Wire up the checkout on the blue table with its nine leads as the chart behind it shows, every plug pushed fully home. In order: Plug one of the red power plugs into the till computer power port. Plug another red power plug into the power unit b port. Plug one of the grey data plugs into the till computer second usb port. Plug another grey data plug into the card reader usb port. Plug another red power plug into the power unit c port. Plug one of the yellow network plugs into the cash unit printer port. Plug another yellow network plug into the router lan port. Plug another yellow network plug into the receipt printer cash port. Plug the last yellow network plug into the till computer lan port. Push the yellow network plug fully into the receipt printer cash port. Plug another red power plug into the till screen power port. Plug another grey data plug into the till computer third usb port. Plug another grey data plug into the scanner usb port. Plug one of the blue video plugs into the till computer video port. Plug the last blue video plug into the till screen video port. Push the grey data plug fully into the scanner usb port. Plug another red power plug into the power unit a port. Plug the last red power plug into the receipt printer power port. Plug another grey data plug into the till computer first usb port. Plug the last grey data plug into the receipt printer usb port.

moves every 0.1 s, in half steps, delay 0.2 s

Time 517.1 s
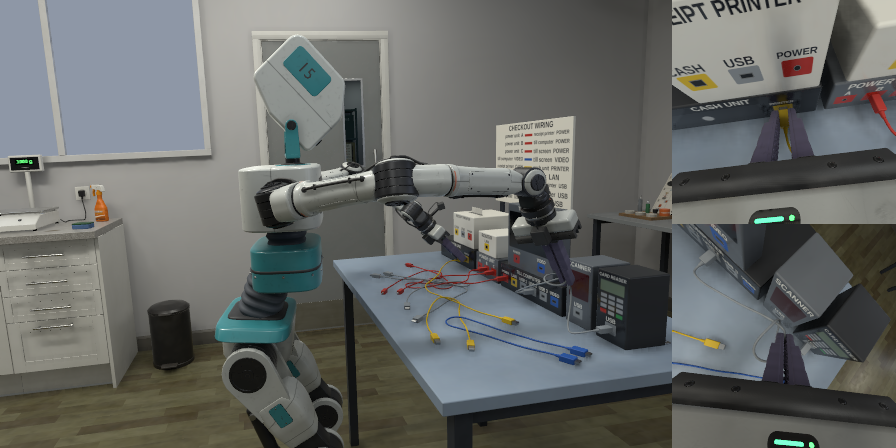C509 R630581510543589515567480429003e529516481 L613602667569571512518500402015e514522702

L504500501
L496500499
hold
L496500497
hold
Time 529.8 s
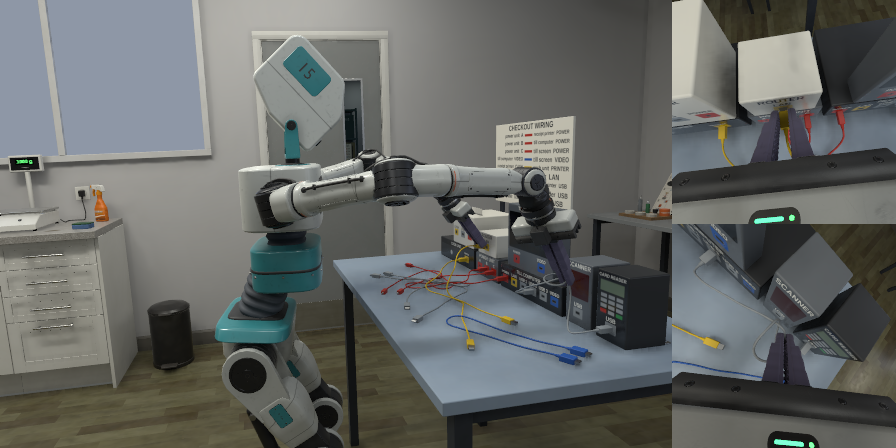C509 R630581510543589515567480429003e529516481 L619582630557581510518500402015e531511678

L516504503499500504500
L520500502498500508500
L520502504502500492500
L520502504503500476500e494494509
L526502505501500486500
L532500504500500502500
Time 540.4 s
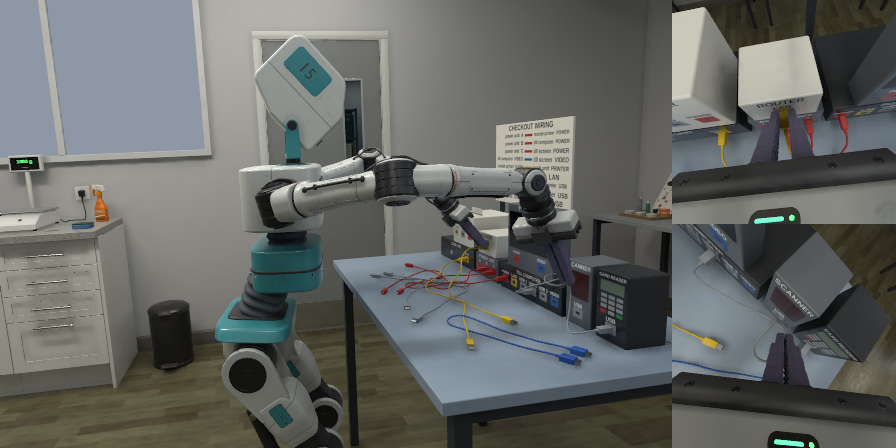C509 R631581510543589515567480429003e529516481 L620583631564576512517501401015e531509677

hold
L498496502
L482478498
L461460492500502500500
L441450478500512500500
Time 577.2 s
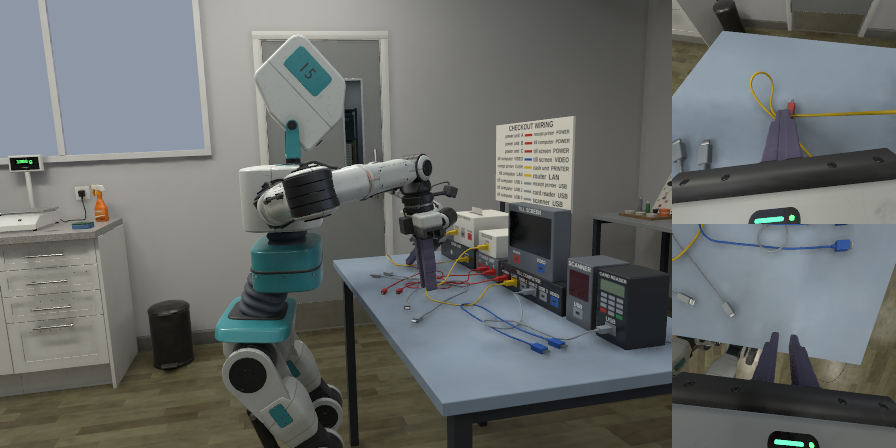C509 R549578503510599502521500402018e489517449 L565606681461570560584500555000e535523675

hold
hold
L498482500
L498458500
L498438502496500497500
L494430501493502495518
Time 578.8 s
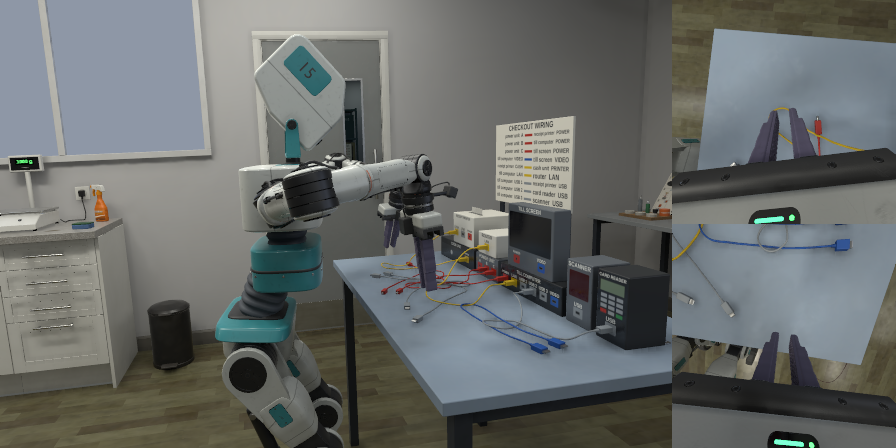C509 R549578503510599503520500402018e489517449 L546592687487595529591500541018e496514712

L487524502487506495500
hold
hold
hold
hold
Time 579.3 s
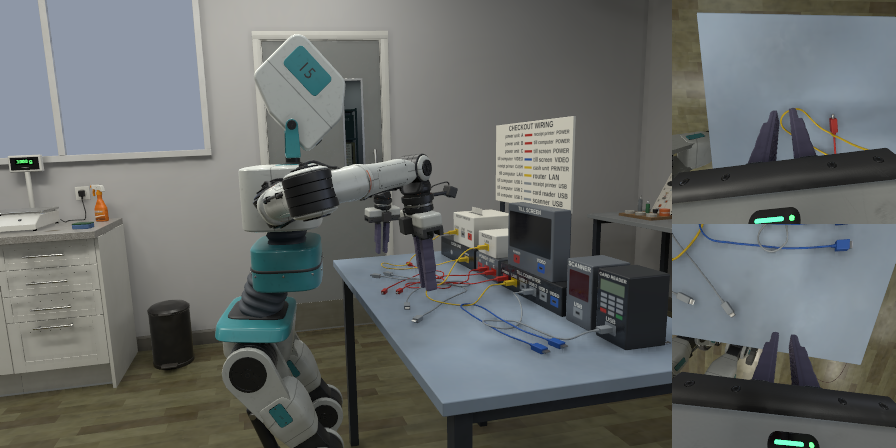C509 R549578503510599502520500402018e489517449 L540597688496599513594500534018e479524718

hold
L500508500500514500500
L500514498498530500500
L500516498498536500500
L502514498500536500500
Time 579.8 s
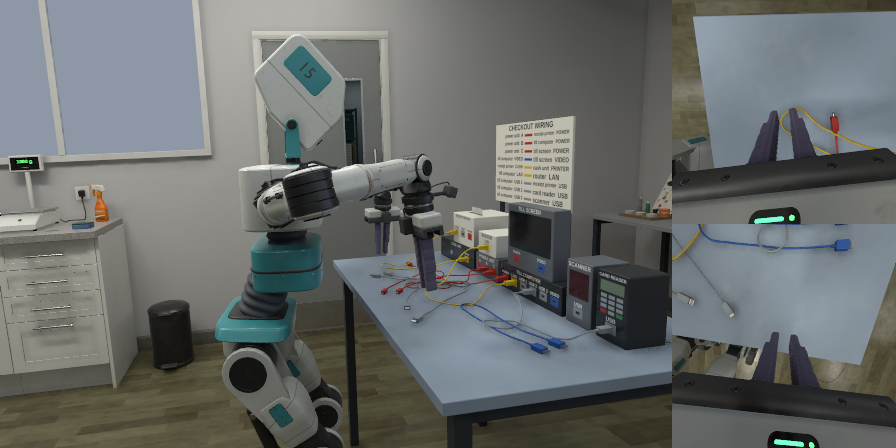C509 R549578503510599502521500402018e489517449 L540598688496599513596500527018e479524718

L502514498500536500500
L502516498500536500500
L500516498500536500500
L500516498500536500500
L502514498500536498500
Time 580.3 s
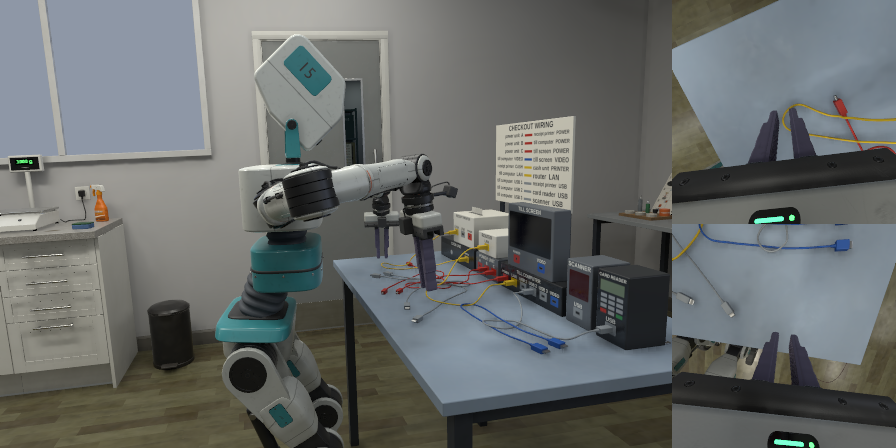C509 R549578503510599502521500402018e489517449 L540603687501599513599501489018e477526719

L500514498500536500500
L500516498500536500500
L500516498500532500500
L500522498500520500500
L500528500500508500500
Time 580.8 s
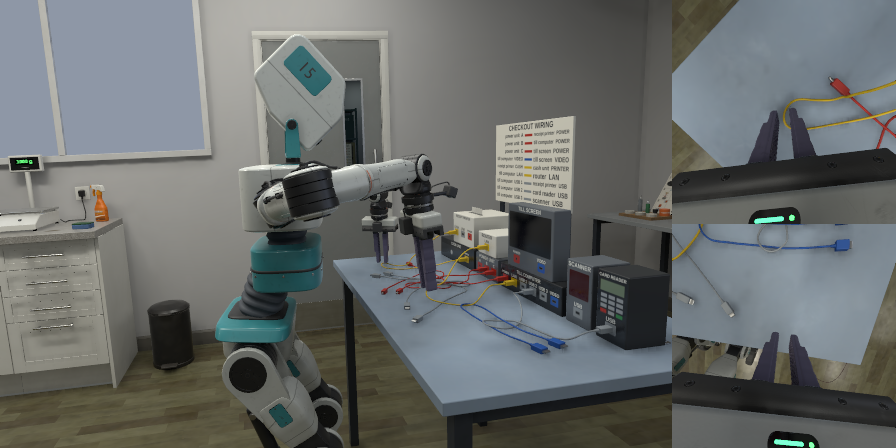C509 R549578503510599502520500402018e489517449 L541607687506599512590500457018e475527719

L500518500
hold
L500504500498500500482
hold
hold
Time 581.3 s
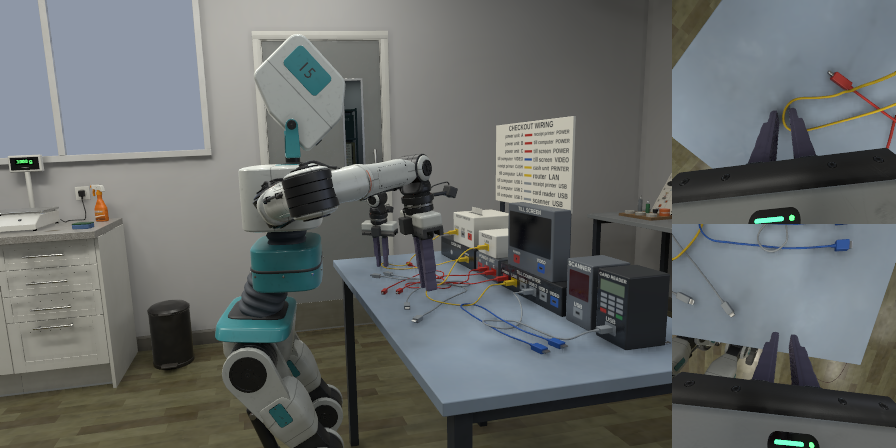C509 R549578503510599502520500402018e489517449 L541610687506599512588500453018e475528719

hold
hold
hold
L503492505
L506470509
L513444517500504500500
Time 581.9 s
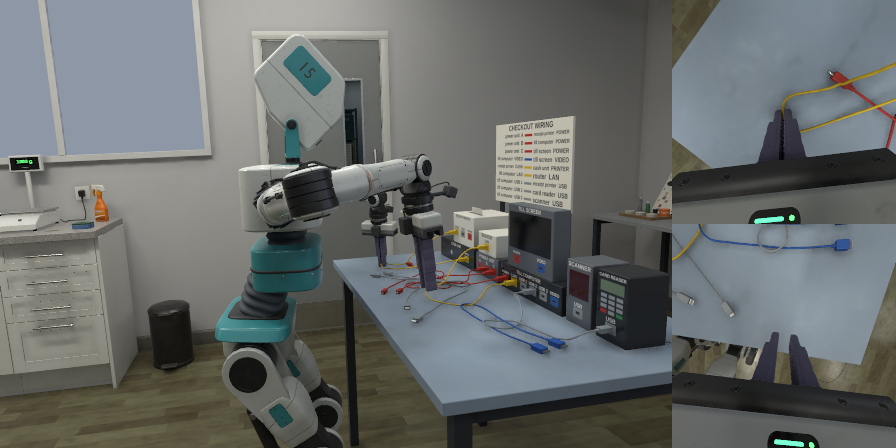C509 R549578503510599502520500402018e489517449 L540610687506599511588500453002e475528719

L520424524502512500500
L526416536502518500500
L534416545500520500500
L544428557500522500500
L554442568502524500500
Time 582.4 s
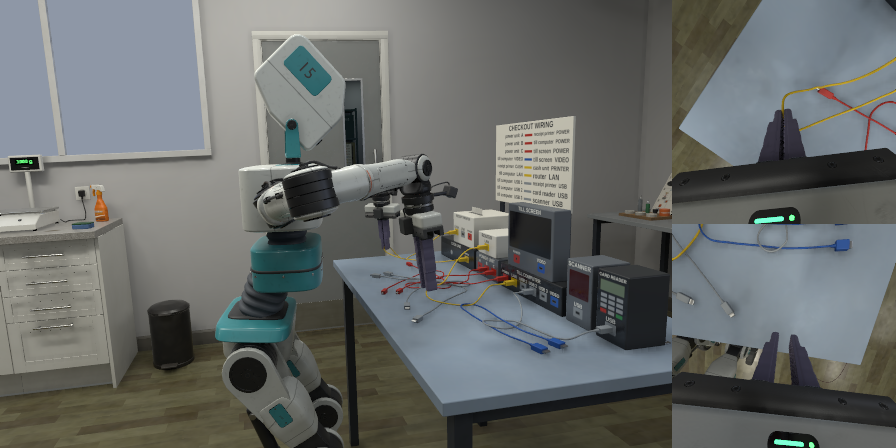C509 R549578503510599502520500402018e489517449 L547590695508599510582499443002e473527719

L563462572502524500500
L572486571500524498500
L575514566500524498500
L576540560502524498500
L566564548502524498500
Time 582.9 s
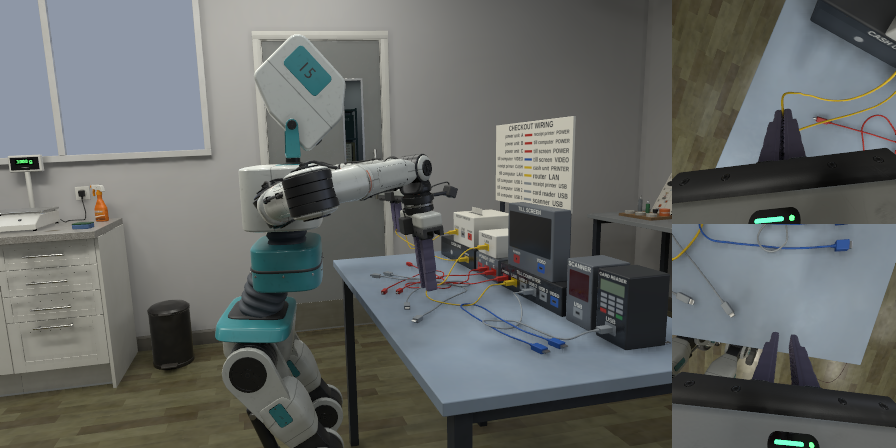C509 R549578503510599502521500402018e489517449 L564582714509599507567499425002e483522717

L552582537503524496500
L536586525503522496500
L521582516502518498500e524512490
L513572509500514498500e518510493
L509556506
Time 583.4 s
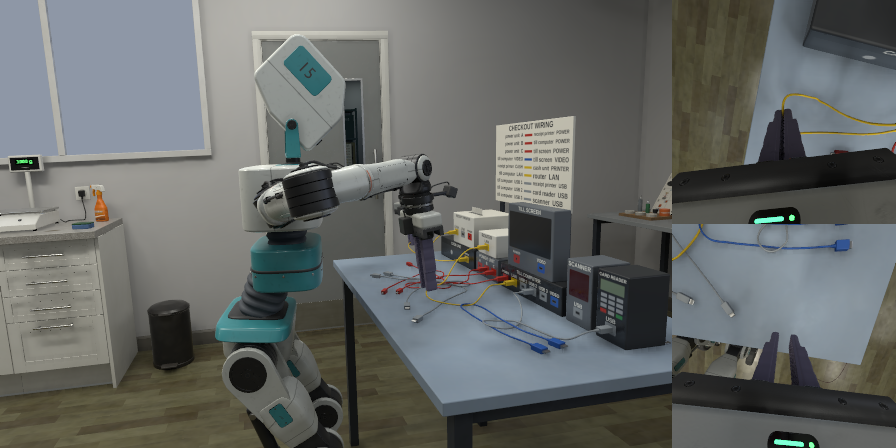C509 R549578503510599502521500402018e489517449 L576600723511599506551500414002e494523714

L503538505
hold
L500504500
hold
hold
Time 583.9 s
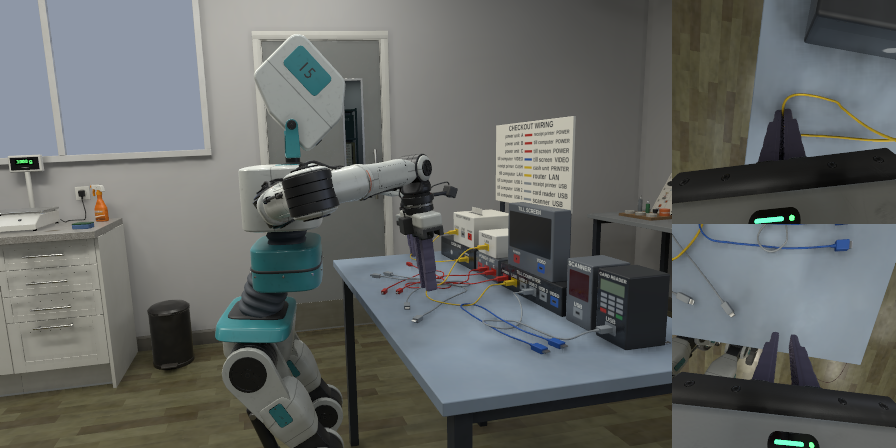C509 R549578503510599502520500402018e489517449 L578610725512599506547499412002e497525713

L500504500500500500521
hold
hold
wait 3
L497490504
L497466504
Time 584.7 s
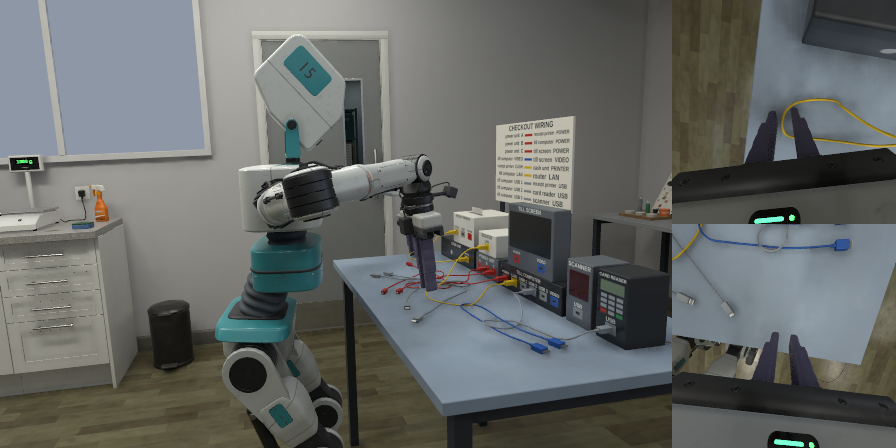C509 R549578503510599502520500402018e489517449 L578610724512599506547499412023e497525713

L507438495503502496500
L516418489506506489500
L531412479510510482500
L543414468511512476500
L546422452512514472500
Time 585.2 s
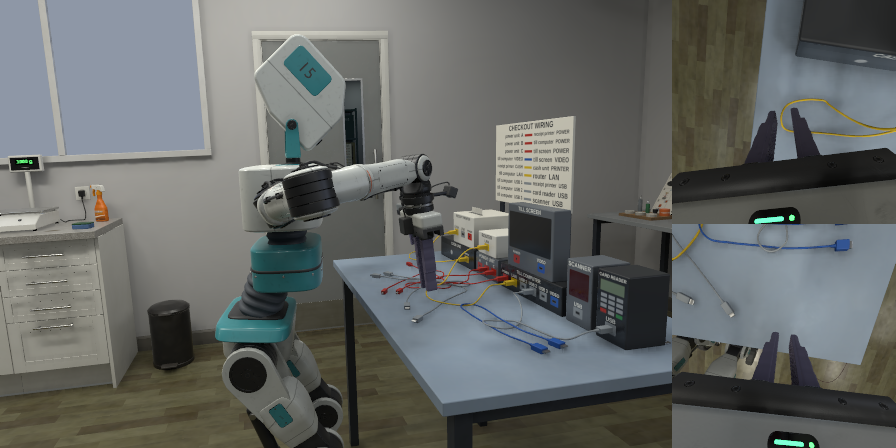C509 R549578503510599502521500402018e489517449 L581593722521597509543500410023e493522714

L541428435512516470500e478486506
L529436424510516469500
L519444416508516469500
L513456413508516469500
L509466412509516467500
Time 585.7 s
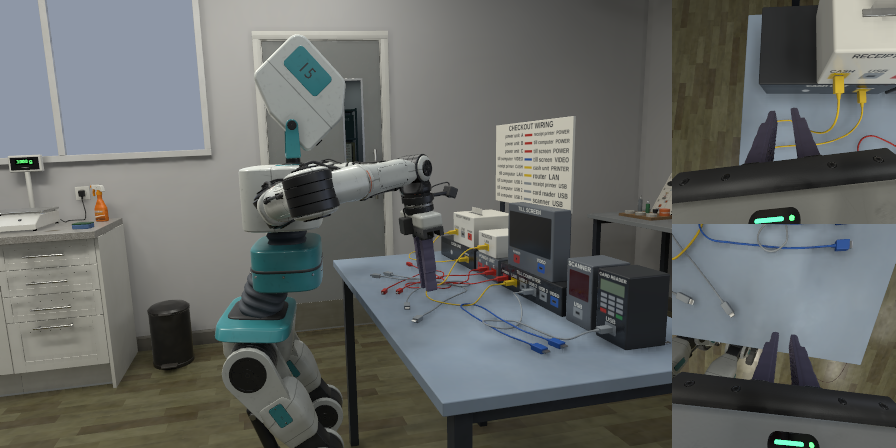C509 R549578503510599502520500402018e489517449 L591574704549586515529500404023e486520716

L515484425506514471500
L526506448502512478500
L528518471501508486500
L515512487
L503502496
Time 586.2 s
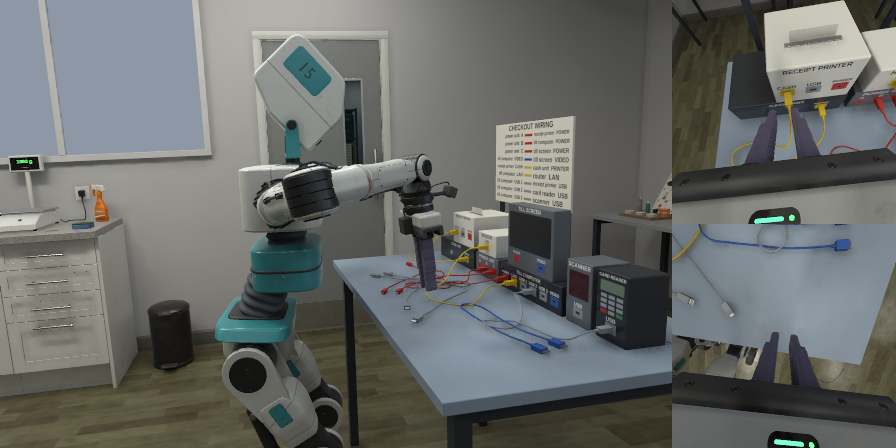C509 R549578503510599502520500402018e489517449 L596571688568572513519500402023e485522717

hold
hold
hold
L526508505500500502500
L551516510499500504500
L553524508501498506500e551484479
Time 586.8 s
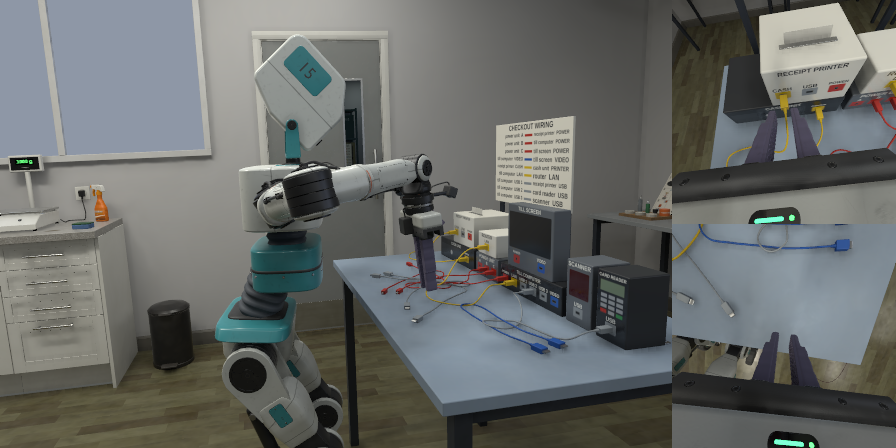C509 R549578503510599502521500402018e489517449 L598572687569571512518499402023e487522716

L542528506e538486483
L526528503
L512526502500500500500
L504516501
hold
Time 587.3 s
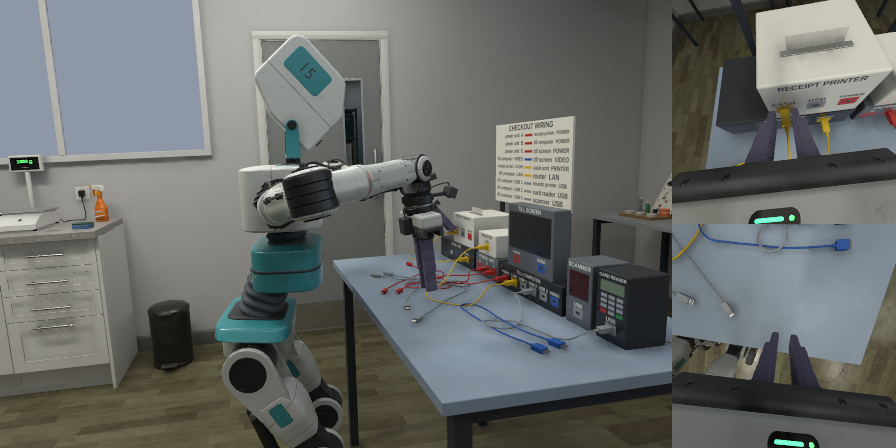C509 R549578503510599502520500402018e489517449 L609579689567573513519500402023e497520712

hold
L498500500500500500476
hold
hold
hold
hold
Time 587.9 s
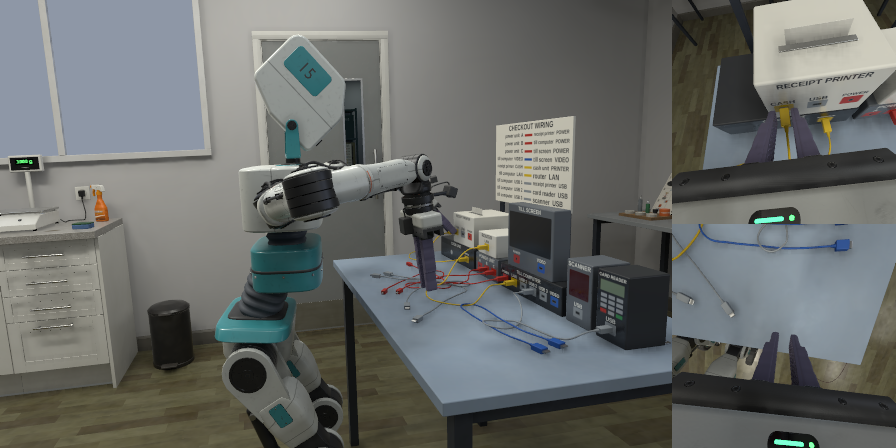C509 R549578503510599502520500402018e489517449 L609580689567573513519500402023e497520712

hold
L502500502
L504500503501500496500
L506500503499502494500
L511500504499502494500
L517500505501500496500
hold
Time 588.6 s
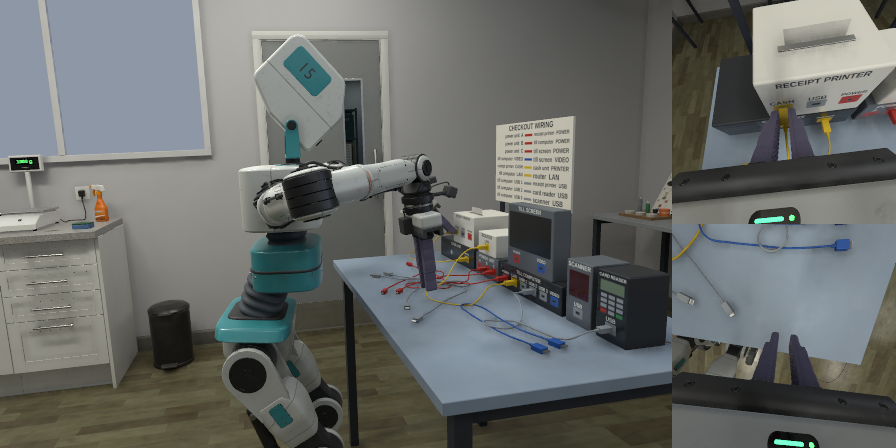C509 R549578503510599502521500402018e489517449 L609580688568572512518499402015e496521713

hold
L507500504
L500500502
L498500502
hold
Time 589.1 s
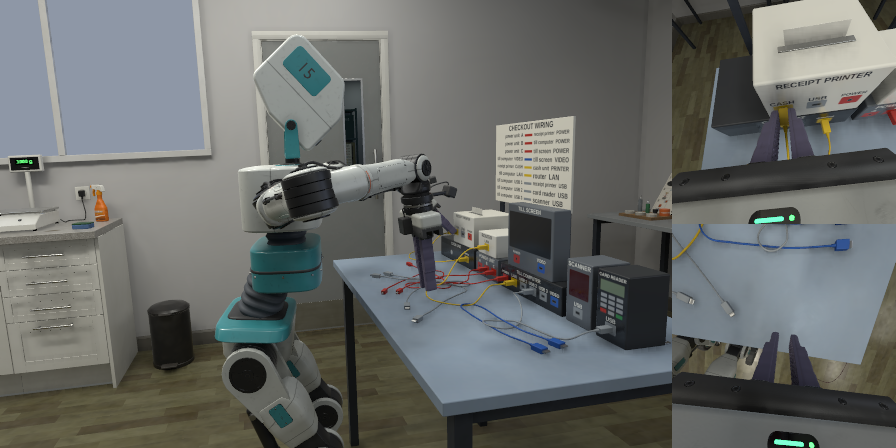C509 R549578503510599502520500402018e489517449 L609580689569572512517499402015e496521713

hold
L498498502500500500510
hold
hold
hold
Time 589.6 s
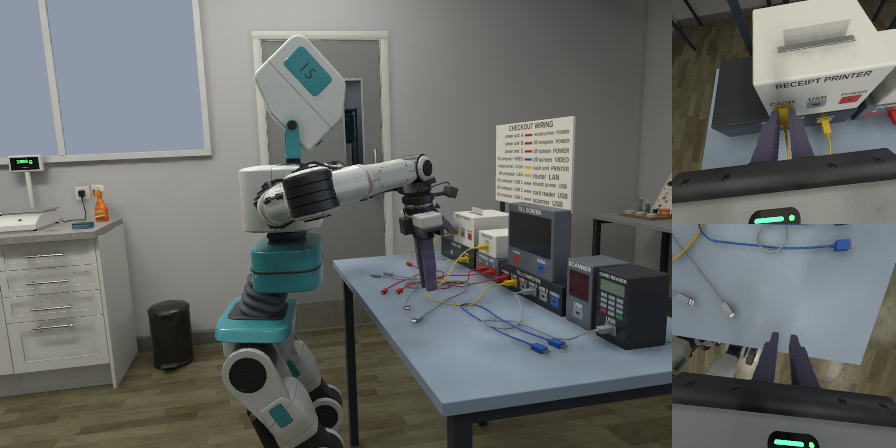C509 R549578503510599502520500402018e489517449 L609580689569571512517499402025e495521713

L490490498
L471470494
L459458492500492500500
L460464496500478500500
L460476496500462500496
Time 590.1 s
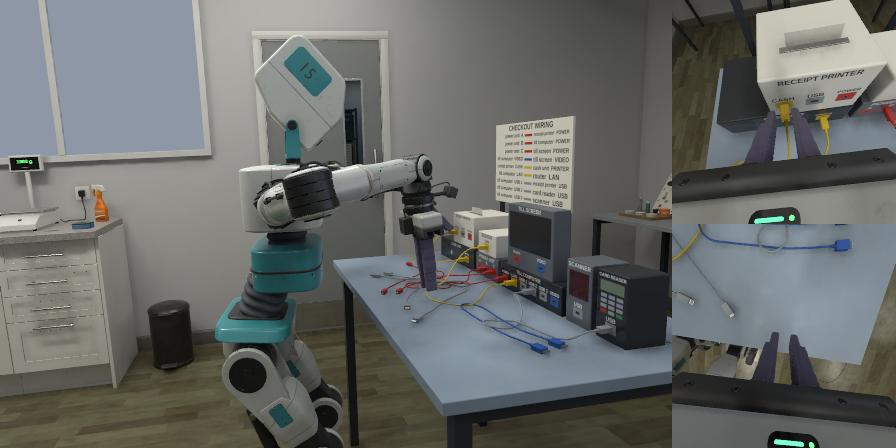C509 R549578503510599502521500402018e489517449 L603575688569571513520499402025e491521715

L452484495500452500500
L447490492502446500500
L443504489502442502500e557470468
L444518485500440502500
L446526485500440502500
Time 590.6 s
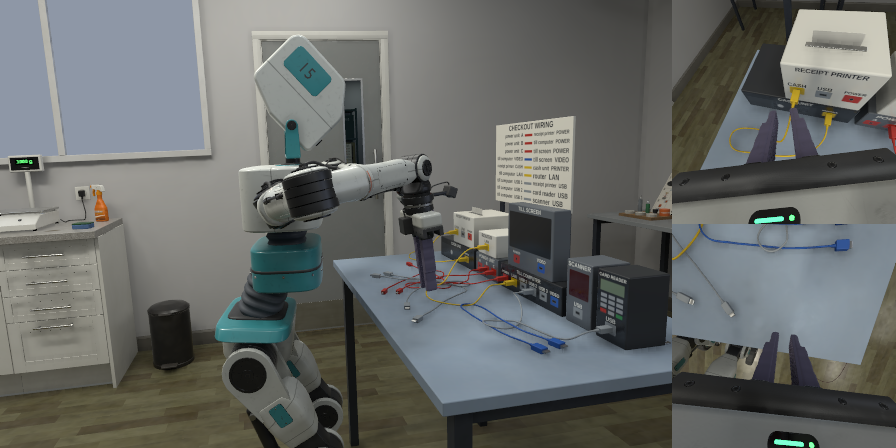C509 R549578503510599502520500402018e489517449 L590571686557571542560499420021e499517711

L448534484502440502500
L451536480502442502500
L456540477500442502500
L462546474500442500500e564498435
L472550474500442500500e562484424
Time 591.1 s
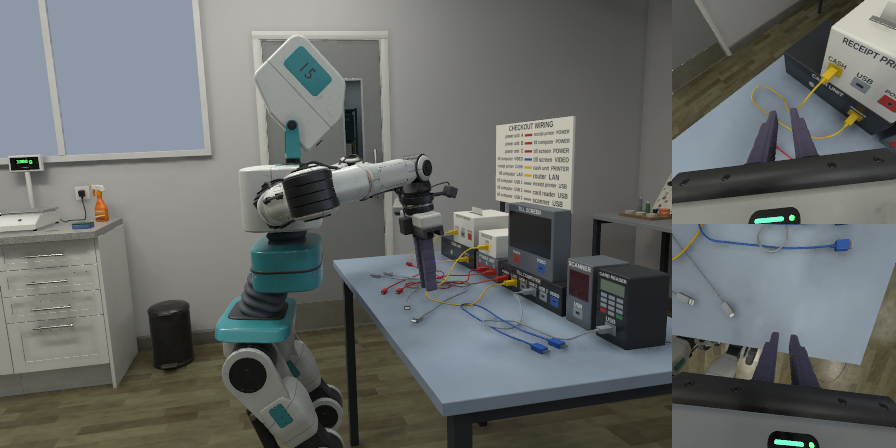C509 R549578503510599502520500402018e489517449 L576580681525571565593500464021e518516698

L482548476500442500500e555500427
L486550479500444502500e548514432
L489552484500446502500e538522442
L492548488498456500500
L493546493498470500500
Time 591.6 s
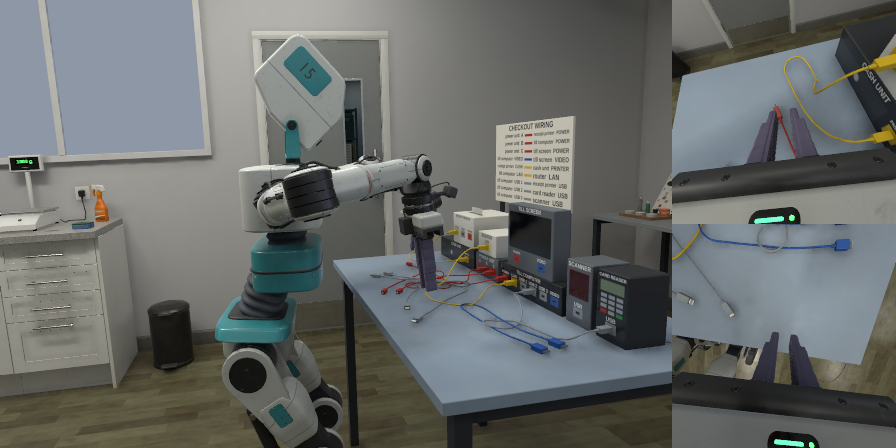C509 R549578503510599502520500402018e489517449 L571594675487571570598501518021e532517679

L496534497500482498500
L498516498
hold
hold
L502500502
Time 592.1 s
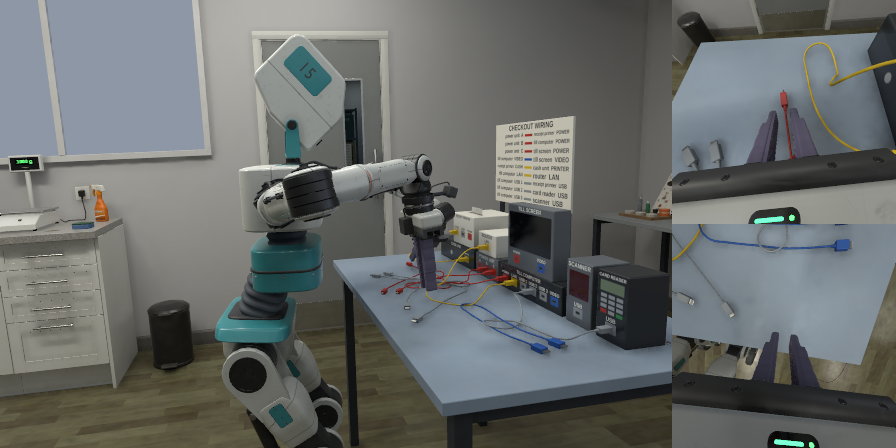C509 R549578503510599502521500402018e489517449 L570601673476571567594500533021e535523675

hold
hold
L502500500
hold
hold
hold
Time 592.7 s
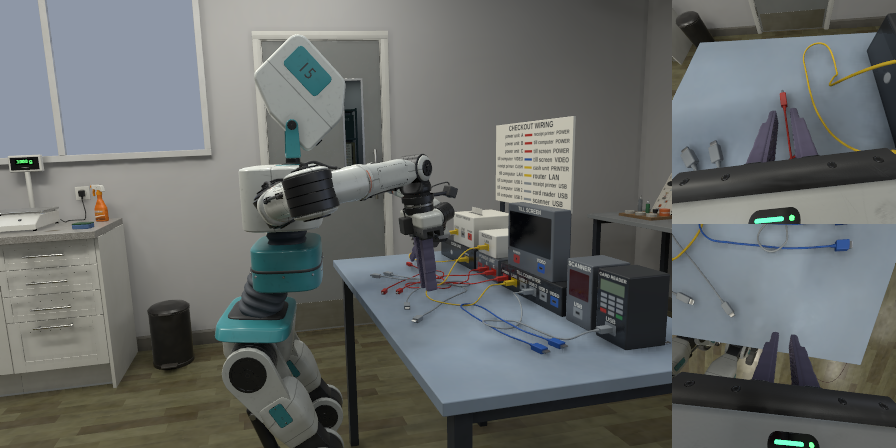C509 R549578503510599502520500402018e489517449 L570601674477571567594500533021e535523675

L490506529500498500500
L481512555
L481520557
L483526544
L489530526
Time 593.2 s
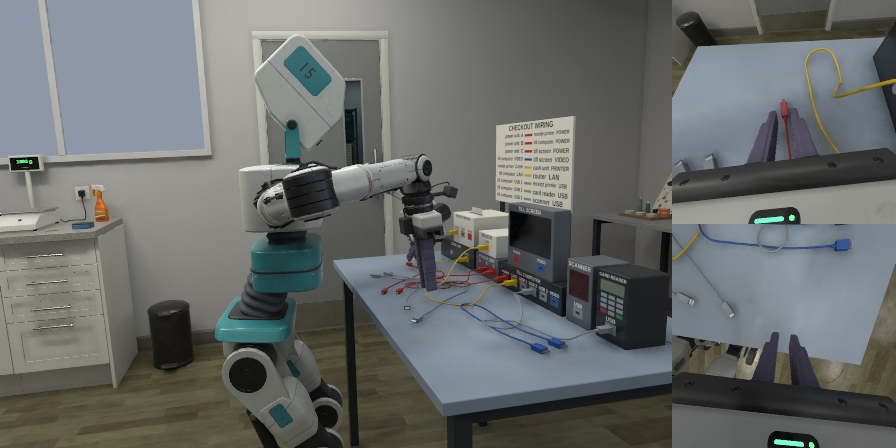C509 R549578503510599502521500402018e489517449 L567604683476571566594500534021e531524682

L495528513500498500479
L499516506
hold
hold
L500500500
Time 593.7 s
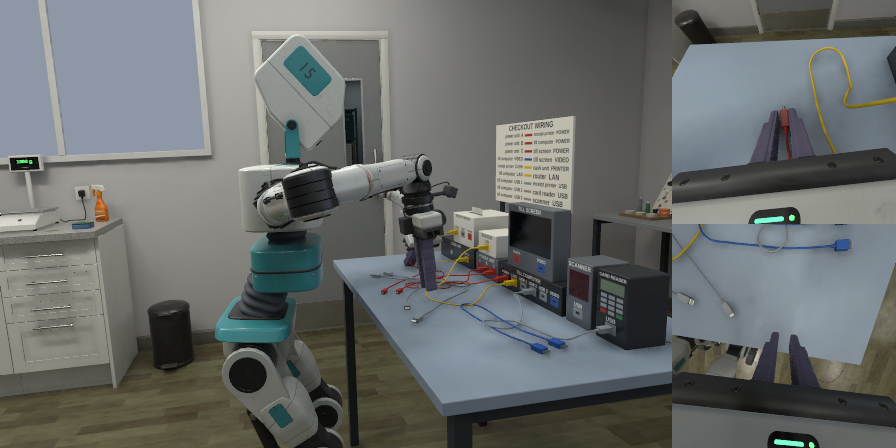C509 R549578503510599502520500402018e489517449 L565609686476571566594500535012e530526684

L502482500500502500500e498482502
L502458498500506500500
L509434487500518500500
L515424474500530500500
L524424452500538500500
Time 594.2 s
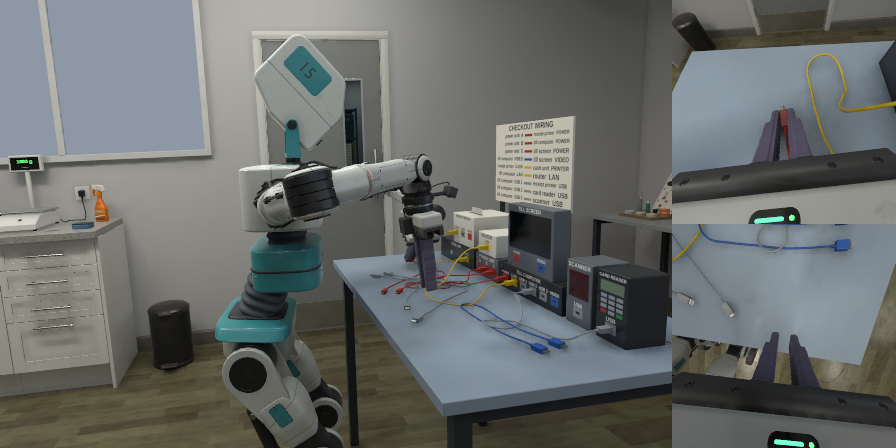C509 R549578503510599502520500402018e489517449 L566603686478571567595500531012e530523685

L530434430500540502500
L533452415502542502500e516464458
L531466406502542500500e520470449
L530478400500542500500e521478447
L531486396498542500500
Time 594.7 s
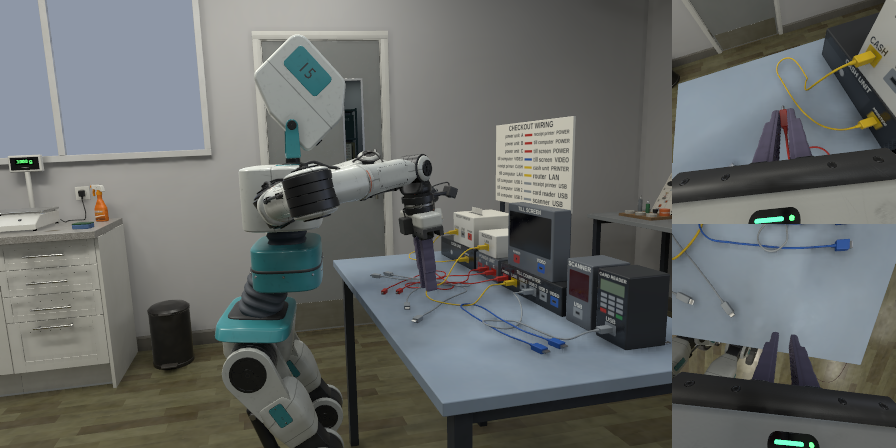C509 R549578503510599502520500402018e489517449 L574585666507571570599500490012e531511678

L529492396498542500500
L525496395500544500500
L525498393500544500500
L525500391498542500500
L527500393498542500500e509490443
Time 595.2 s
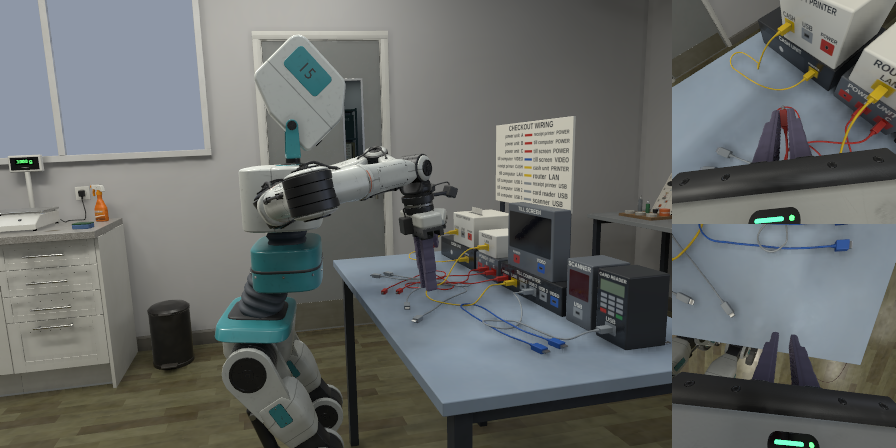C509 R549578503510599502520500402018e489517449 L581582640532571563589501454012e536508666

L527498393498544498500e506490446
L529496392498544498500
L533498392498544500500
L541496396500542500500
L548494399498542500500
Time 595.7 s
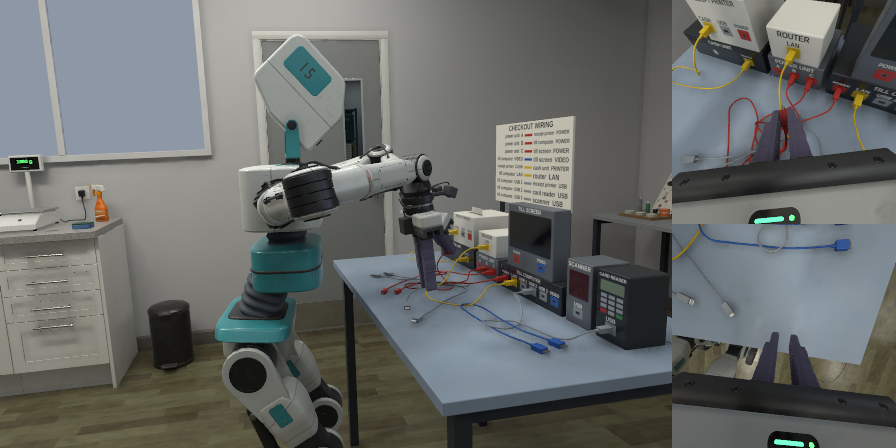C509 R549578503510599502520500402018e489517449 L591582607556571542560500420012e539508648

L562494410498544500500
L577496428498544500500e502506490
L585502453498538500500e502508500
L586508478498530498500
L576512497498518498500
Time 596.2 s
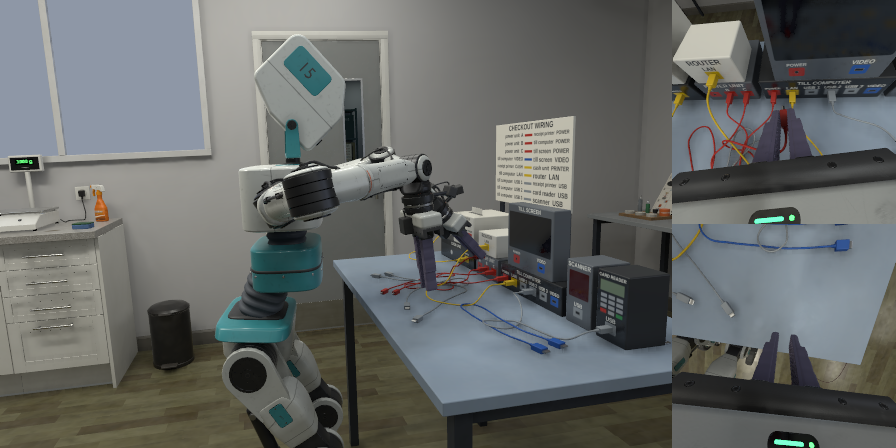C509 R549578503510599502520500402018e489517449 L607581586567571520528500404012e540509641

L562512506
L535508507
hold
hold
hold
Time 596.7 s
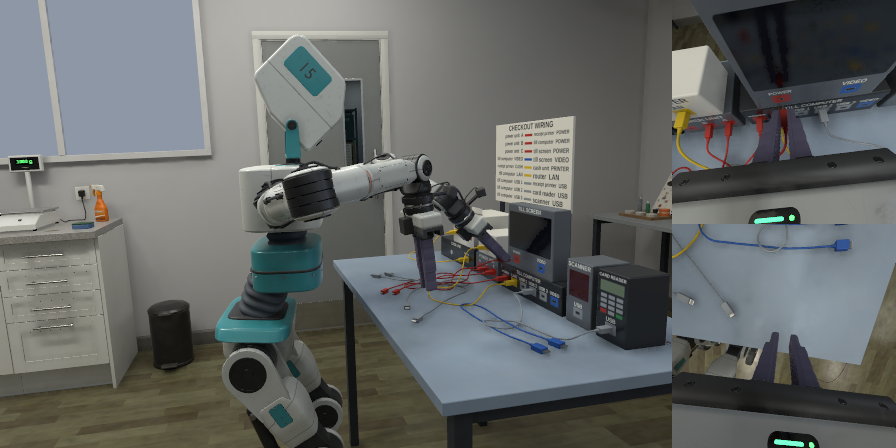C509 R549578503510599502520500402018e489517449 L622583585570571512517500402012e541515641

hold
hold
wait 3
L511498504
L519498506
L518500503
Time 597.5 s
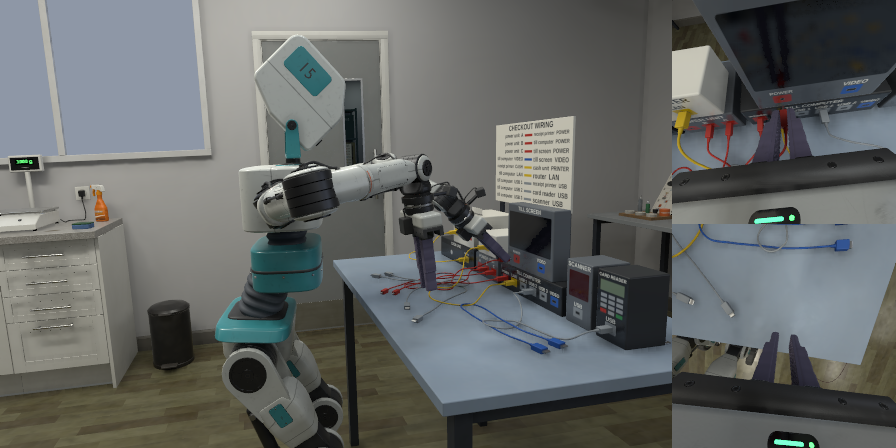C509 R549578503510599502520500402018e489517449 L622583586570571512518500402012e541515641

L514500501
L512500500
L518500503
L527496509
L531498510
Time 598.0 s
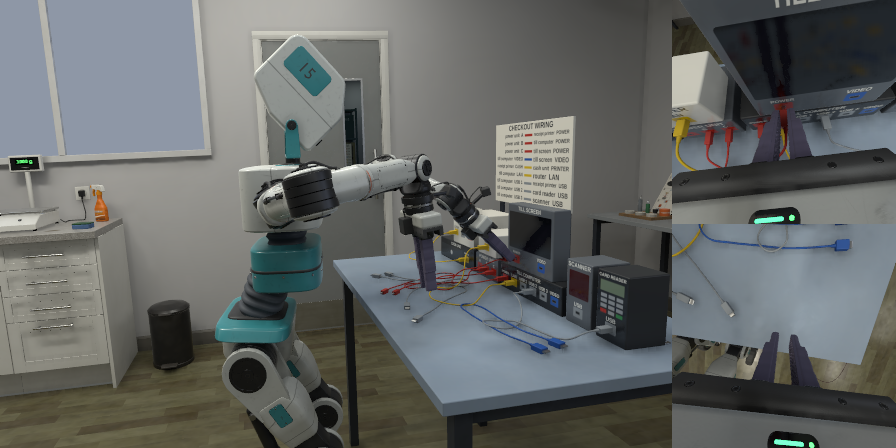C509 R549578503510599502520500402018e489517449 L626584586569572512517499402012e541516640

L529498510
L521498508
L509498506
L499496504
L497496504
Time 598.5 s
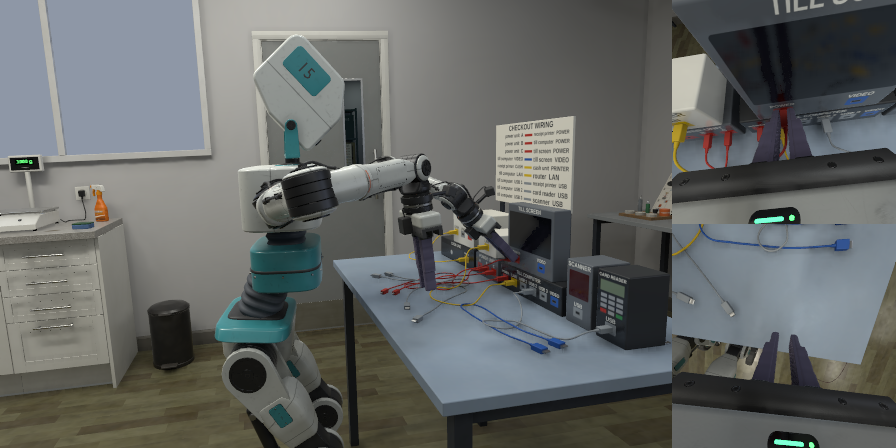C509 R549578503511599502521500402018e489517449 L628584586568572512517500402012e541517639

hold
hold
L497496504500500500510
hold
hold
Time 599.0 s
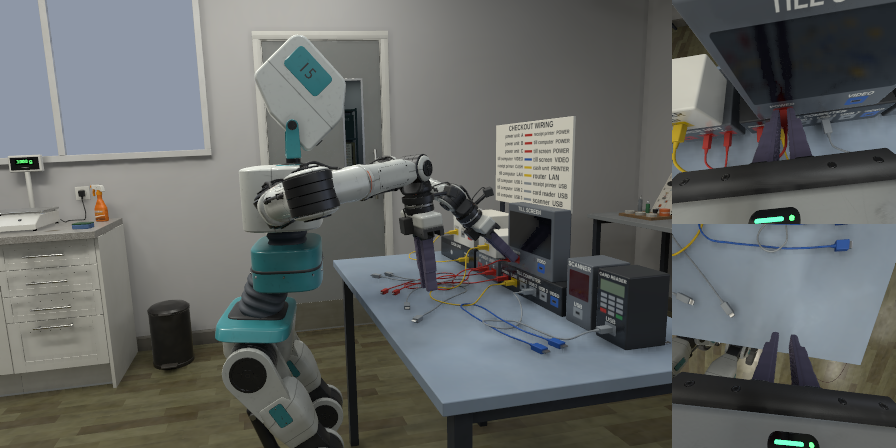C509 R549578503510599502520500402018e489517449 L628584586569571511517499401012e542517640

hold
R499502514500494498521 L490490498
R500506543501484494500 L471468494
R498508571502472490500 L445450499499502504500e491452523
R498508591504464489500 L425446506498504510500
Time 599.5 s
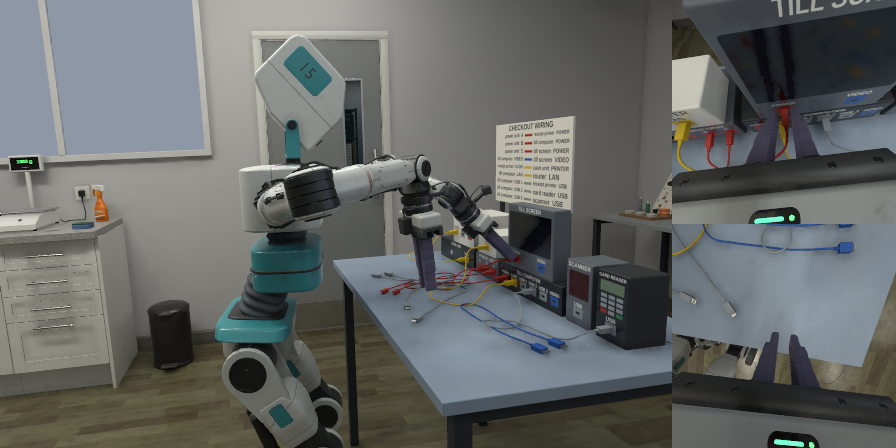C509 R549578506512599503524500403019e489517449 L626581587569571511517499401022e541516641

R496510601507462487500 L413456520499508514500
R498512606507460487500 L406474534498510518500
R497512607509458487500e551482530 L406488553498510520500
R495510607511458488500 L413498569500508520500
R495510607511460488500 L423500579500508518500e465490595
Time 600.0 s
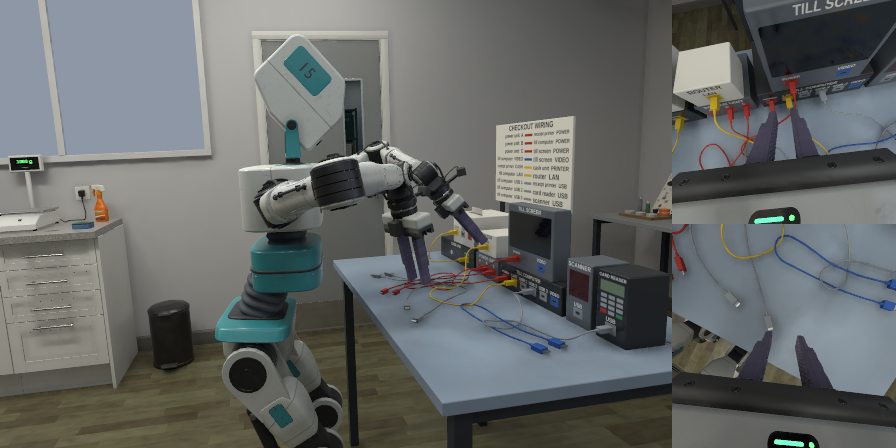C509 R548581532520597513556500417039e501513455 L604570591562578506511499401022e537504655

R495510609512458490500 L434502589500510520500e456494599
R495510609514458491500 L444502597500510520500e449504602
R495508607514460491500 L450504600500510520500e444510597
R493510607514460492500 L454502601500510520500
R493510609514458492500 L457502604500508518500
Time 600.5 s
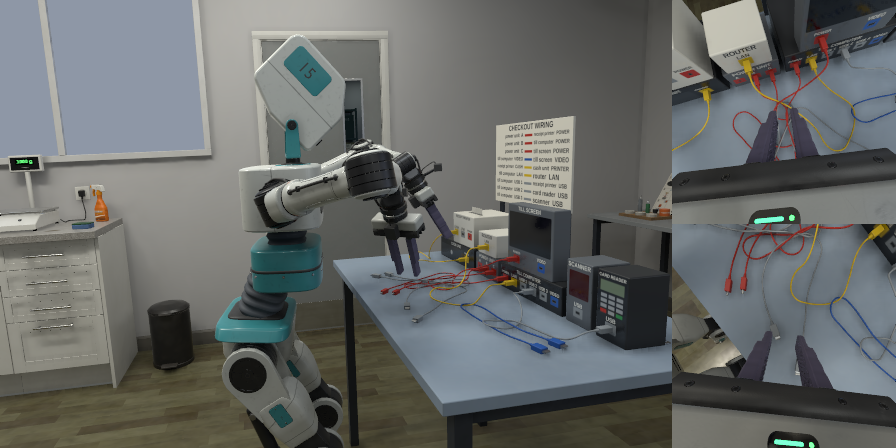C509 R546584565520592533585500448039e519511469 L583570617547588499500499400022e523502687

R493510609516458493500e548516556 L459502604502508519500
R493508607515458495500 L459500604502510519500
R491508606515460497500 L459500604502510519500
R491510606517460497500 L460500602502510519500
R489510606516460499500 L460500602502510519500e437522539
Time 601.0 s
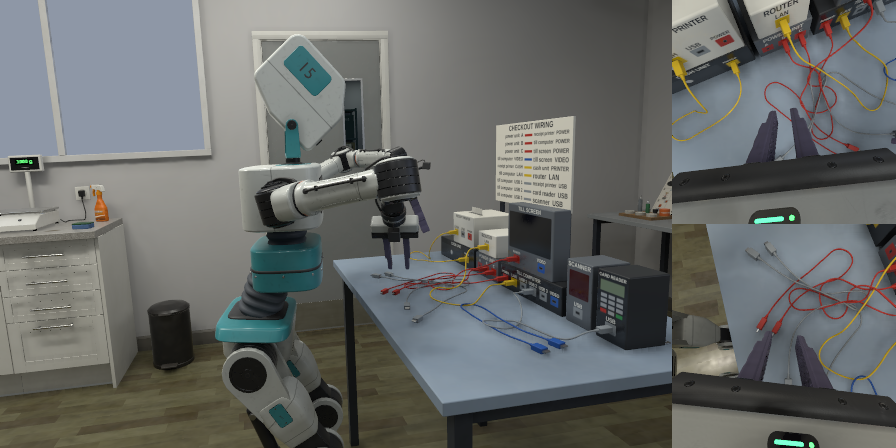C509 R543587591509587549598500481039e530515483 L573570643534594496492499400022e507508704

R490510604516460501500 L458500602504510519500e441520533
R490510604516458501500 L454502599505508517500e444522528
R490512604516458501500 L451508592505508517500e448530525
R489518600514460503500 L459524572503508515500e464528515
R491524590514464503500 L475548542504506511500e480518508
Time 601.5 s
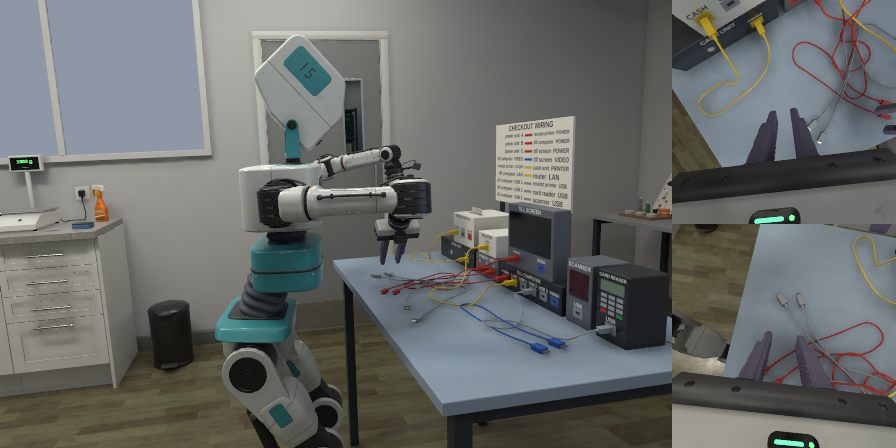C509 R539590621487578561598501521039e540527503 L560570670518598496483499401022e489515715

R491536567512470502500 L490546518503502507500
R495550538509478504500 L497524504
R497544514506486501500
R500522502 L500500500502500500500
L500498500
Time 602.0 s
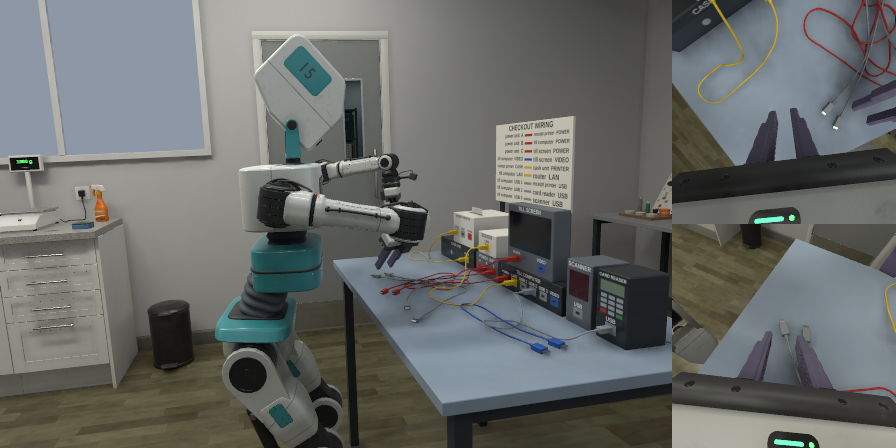C509 R536600639465571562587500549039e541546525 L555578678510599497480499402022e483520717

hold
hold
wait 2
L498500498
hold
hold
